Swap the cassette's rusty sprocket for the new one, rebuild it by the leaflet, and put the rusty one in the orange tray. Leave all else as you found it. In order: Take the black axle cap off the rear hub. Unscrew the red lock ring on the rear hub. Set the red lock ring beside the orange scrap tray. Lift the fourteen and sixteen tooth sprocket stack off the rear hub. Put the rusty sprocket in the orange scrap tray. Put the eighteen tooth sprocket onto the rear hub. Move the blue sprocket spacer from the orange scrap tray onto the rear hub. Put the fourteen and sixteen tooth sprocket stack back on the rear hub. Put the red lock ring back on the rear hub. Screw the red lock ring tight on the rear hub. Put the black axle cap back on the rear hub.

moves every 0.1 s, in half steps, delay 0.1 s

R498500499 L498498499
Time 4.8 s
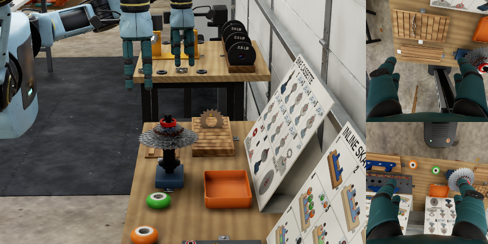C522 R475594550500600500490500600111t519434631i519566631m481566631r481434631e420534496 L497612657500600500509500400112t519566631i519434631m481434631r481566631e439589695

B500505497
B500517491
B501532483
B501545476
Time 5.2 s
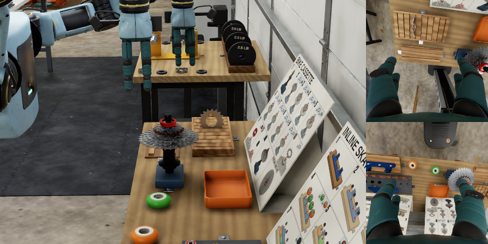C522 R474594551500600501492499600111t519434631i519566631m481566631r481434631e419534498 L498611658500600501508501400112t519566631i519434631m481434631r481566631e440589697

R496496515 B501551473
B501550474
B501540478
B501525486
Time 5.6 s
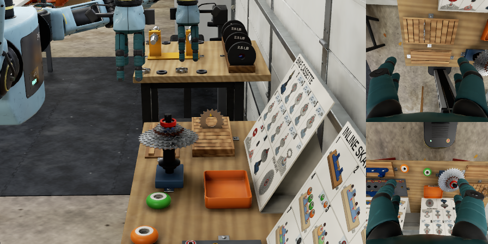C522 R470594565500600500498500600111t519434631i519566631m481566631r481434631e412534515 L501612671500600499501499400112t519566631i519434631m481434631r481566631e446589711

hold
hold
hold
hold
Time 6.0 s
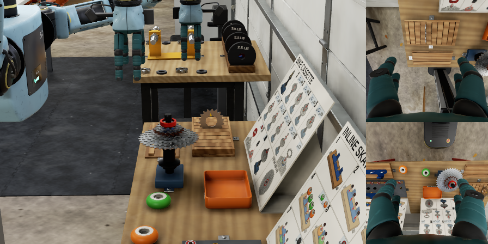C522 R469594567500600500501500600111t519434631i519566631m481566631r481434631e409535520 L503611672500600500499500400112t519566631i519434631m481434631r481566631e449588715

hold
hold
hold
hold
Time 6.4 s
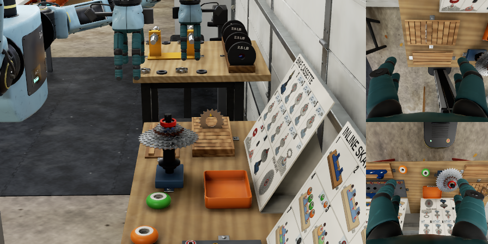C522 R469594569500600500501500600111t519434631i519566631m481566631r481434631e409534520 L503612673500600500499500400112t519566631i519434631m481434631r481566631e449589716

hold
hold
hold
Rt500503500i500497500m500497500r500503500 L494500490t500497500i500504500m500504500r500496500
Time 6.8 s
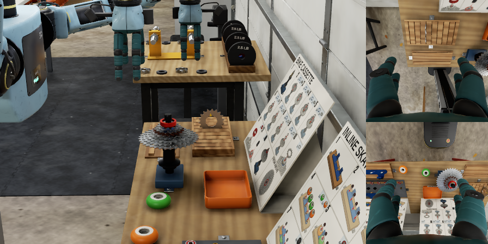C522 R469594568500600500501500600111t519434631i519566631m481566631r481434631e409534520 L503611672500600500499500400112t519566631i519434631m481434631r481566631e449589716

Rt500512500i500488500m500488500r500512500 L490502476t500488500i500512500m500512500r500488500e504492495
L483504448t500488500i500512500m500512500r500488500e508480488
Rt500511500i500489500m500489500r500511500 L476506423t500489500i500511500m500511500r500489500e512466480
Rt500511499i500490499m500490499r500510499 L467508395t500489500i500511500m500511500r500489500e517456469
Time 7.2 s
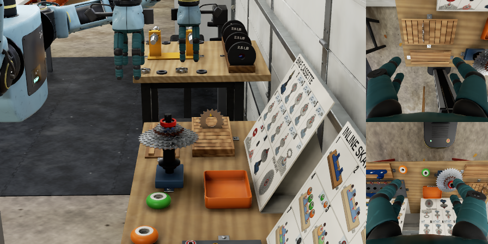C522 R469594568500600500501500600094t519445631i519556632m481556632r481444632e409534520 L502612668500600500499500400094t519555631i519444631m481444631r481556631e449587715

Rt500511500i500489500m500489500r500511500 L461510377t500489500i500511500m500511500r500489500e522452458
Rt500511500i500489500m500489500r500511500 L458514366t500489500i500511500m500511500r500489500e530460444
Rt500512500i500488500m500488500r500512500 L457514364t500489500i500511500m500511500r500489500
Rt500512500i500489500m500489500r500511500 L455514361t500489500i500511500m500511500r500489500
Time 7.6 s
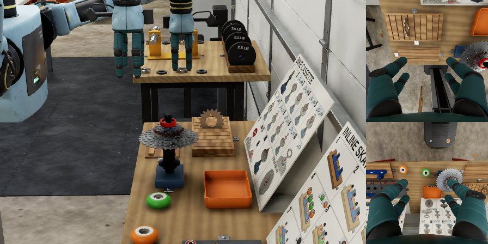C522 R469594568500600500501500600070t519458631i519544631m481544631r481456631e409534520 L496614649500600501499501400070t519542631i519456631m481456631r481544631e453580709

Rt500512500i500489500m500489500r500511500 L455514361t500488500i500511500m500511500r500489500
Rt500511500i500488500m500488500r500512500 L455516361t500488500i500511500m500511500r500489500
Rt500505500i500490500m500490500r500510500 L455516361t500489500i500512500m500512500r500488500
Rt500504500i500495500m500495500r500505500 L457514364t500494500i500510500m500510500r500490500
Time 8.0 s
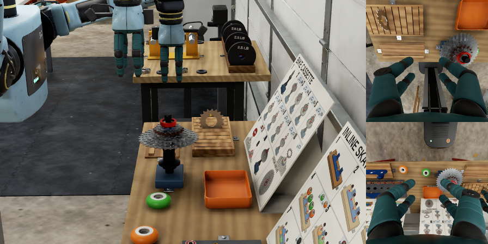C522 R469594568500600500501500600044t519472631i519532631m481532631r481468631e409534520 L490617627500600501499501400044t519528631i519468632m481468632r481532632e459578696

Rt500502499i500497499m500497499r500503499 L459514370t500496500i500506500m500506500r500494500
Rt500507499i500491498m500491498r500509498 L465512387t500497499i500504499m500504499r500496499
Rt500501500i500498500m500498500r500502500 L471512411t500499500
L479516442
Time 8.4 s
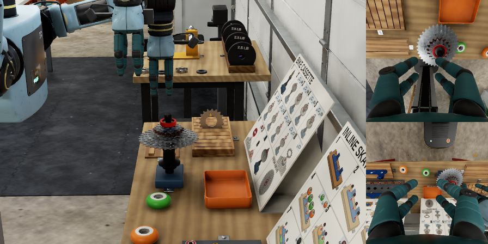C522 R469594568500600500501500600032t519476631i519525630m481525630r481475630e409534520 L484619606500600501499501400031t519523631i519476631m481476631r481524631e462578680

L488518470i500501500m500501500r500499500
Rt500498500 L493516488
hold
hold
